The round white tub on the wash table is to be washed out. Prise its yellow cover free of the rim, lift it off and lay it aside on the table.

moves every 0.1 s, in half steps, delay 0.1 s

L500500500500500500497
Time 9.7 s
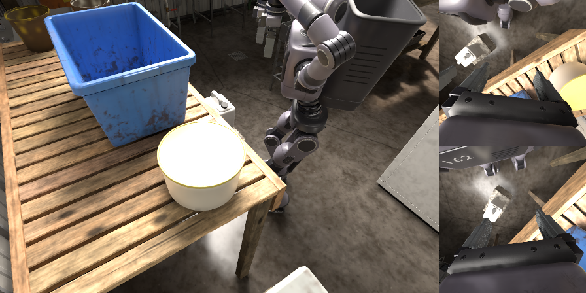C547 R550632539500600501478501402094e573590606 L552619485501600500478500402094e588589429

L502502495503496501500
L500506484506488506492
L503510471510480510500
L504514461514476513487
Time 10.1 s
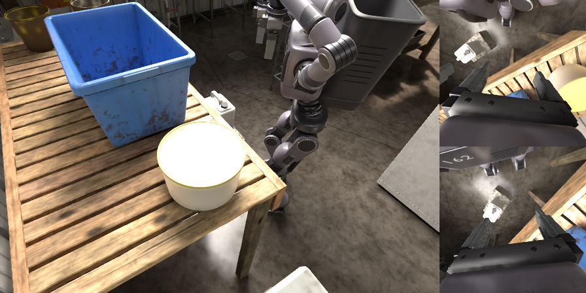C547 R550632539500600501478501402094e573590606 L552621482497600504486503401094e590593424

L503516455514472513500
L502518453514470513482
L502518453517470514500
L501516452517472514479
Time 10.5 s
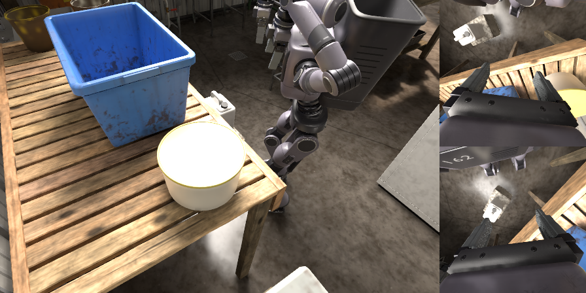C547 R550632539500600501478500402094e573590606 L552624473486598512504513401078e593604416

L500516450515472515500e500584459
L499518448515472515495e497588465
L498516455516476512500e481586474
L499512464512480509500e480568484
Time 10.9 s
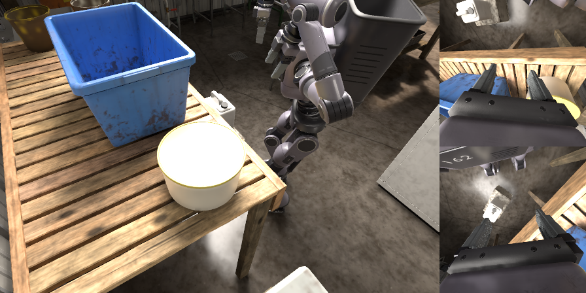C547 R550632539500600501478500402094e573590607 L552628463472594520522527406066e593623406

L497508470508484507500e503546489
L500508470507486508496e521536493
L500510466509484509500e545532496
L497510461512482509500e579530498
